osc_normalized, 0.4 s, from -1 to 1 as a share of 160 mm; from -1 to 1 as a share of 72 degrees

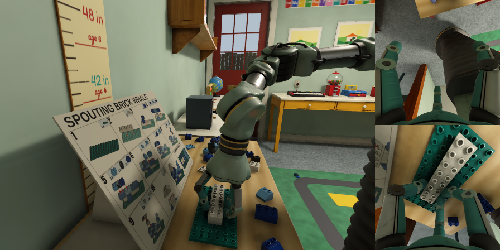R 593 -43 22, 12 -1 -99, -97 20 -12, 25, tips 0 -31 146, 5 13 140, -8 13 141. L 346 113 325, 0 0 -100, 10 -100 0, 142, tips 0 82 147, 71 -41 147, -71 -41 147. Base. Camera 676 350 334, -1 -96 -27, -100 1 0

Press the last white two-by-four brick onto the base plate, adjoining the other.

[-0.005, 0.001, 0.023, 0.000, 0.000, 0.000, 0.29, 0.000, -0.061, 0.002, 0.125, 0.033, 0.034, -0.114, 0.033, 0.028, -0.004, 0.001, 0.001, 0.000, 0.000, 0.000, -1.00, 0.000, 0.000, 0.000, 0.000, 0.000, 0.000, 0.000, 0.000, 0.000, 0.000, 0.000, 0.000]
